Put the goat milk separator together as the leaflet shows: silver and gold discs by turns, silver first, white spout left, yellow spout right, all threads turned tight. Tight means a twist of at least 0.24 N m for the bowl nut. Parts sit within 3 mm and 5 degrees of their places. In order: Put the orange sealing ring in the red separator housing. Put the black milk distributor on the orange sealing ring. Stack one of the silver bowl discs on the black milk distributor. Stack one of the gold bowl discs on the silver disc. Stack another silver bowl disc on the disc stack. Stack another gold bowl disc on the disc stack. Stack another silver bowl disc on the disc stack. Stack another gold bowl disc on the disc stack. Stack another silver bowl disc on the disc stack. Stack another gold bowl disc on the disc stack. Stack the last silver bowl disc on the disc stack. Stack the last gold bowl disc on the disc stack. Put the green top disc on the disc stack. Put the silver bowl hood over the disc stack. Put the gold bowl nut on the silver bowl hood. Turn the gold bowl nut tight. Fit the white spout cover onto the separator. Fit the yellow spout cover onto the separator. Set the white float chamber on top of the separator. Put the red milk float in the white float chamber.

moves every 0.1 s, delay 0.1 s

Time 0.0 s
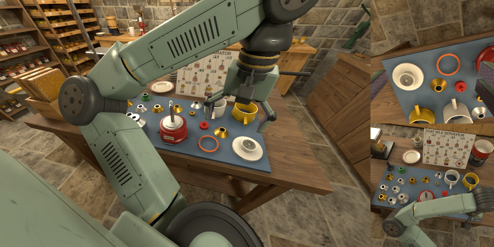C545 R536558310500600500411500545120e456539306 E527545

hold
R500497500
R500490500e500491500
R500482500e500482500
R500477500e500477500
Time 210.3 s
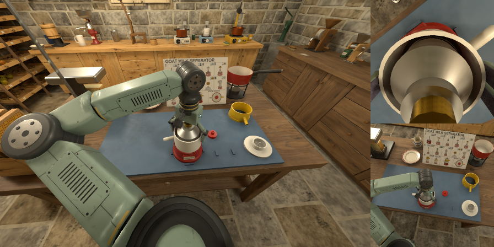C545 R507599334500600500413500549120e428554294 E495545

R496494493
R491487486
R487481479
R487473478500499500500
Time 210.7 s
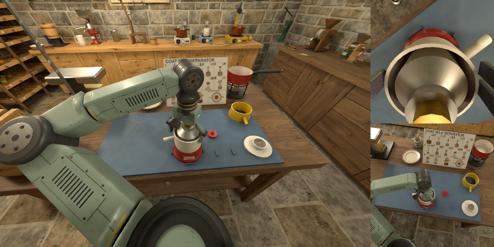C545 R504595330500600500413500549120e427554291 E495545

R490467483500497501500e497483482
R499461493500493501500e505473491
R510456504499487500500e515465502
R522462515499483499500e524463513
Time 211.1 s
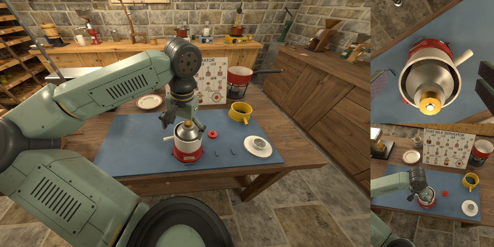C545 R502581325499600501410499543120e425548284 E495545

R531474523499481500500e530464519
R538490527500481500500e533478531
R542502530501481500500e533494541
R544510532501480500500e534506548
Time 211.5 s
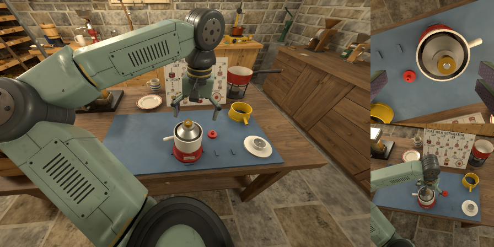C545 R515572334499600500402499518120e436534292 E495545

R545513533501481499500e536507545
R547515534501481499500e539512545
R546515533501481499500e540509538
R545516532501481499500
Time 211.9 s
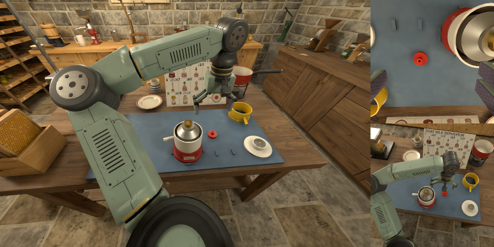C545 R533577347499600499400499491120e451537310 E495545

R546515533501481499500
R545515533501481500500e544513529
R546515533501481500500e546517528
R546516533501481499500
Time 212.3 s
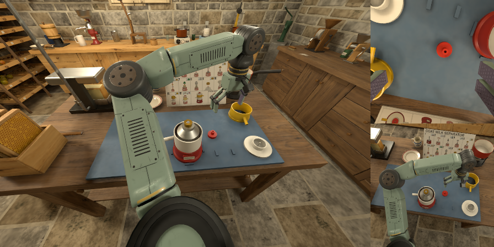C545 R552583361499600499407499464120e470539323 E495545

R545515532502481499500
R546516533502480499500
R545518533501481500500
R544519533501481500500
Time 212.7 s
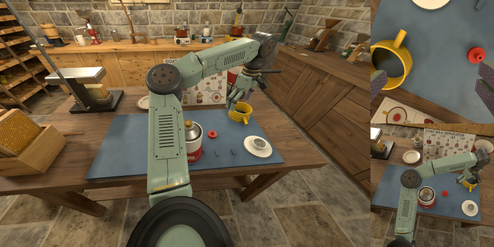C545 R570589374500600499420499440120e490543331 E495545

R544521532502481500500
R542523530502481499500
R540525528502482499500
R533523524501485500500
